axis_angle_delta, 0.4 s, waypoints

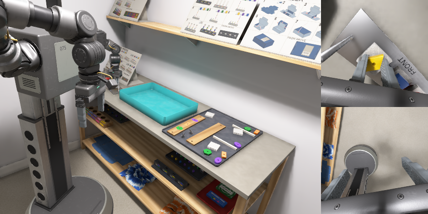R 421 -260 348, 0 0 -100, 13 -99 0, 110. L -76 678 52, 0 0 -100, -100 3 0, 28. Base. Camera 853 -815 733, -29 85 -44, 93 37 9

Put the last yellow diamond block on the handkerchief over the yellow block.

right position: 0.0 0.1 0.0
left position: 0.0 0.0 -0.2; rotation: -0.13 -0.12 0.98 0.5; gripper: 3.9
base: 0.0 0.0 0.0
